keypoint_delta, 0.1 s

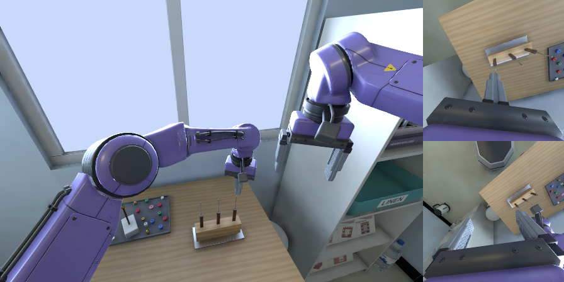R 202 250 301, 0 100 0, -97 0 25, 94. L 94 461 444, 0 100 0, -96 0 29, 0. Base. Camera 698, 0 51 86, 100 0 0

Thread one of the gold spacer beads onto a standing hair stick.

R500500500 L500500500486500504515500496 B500500500
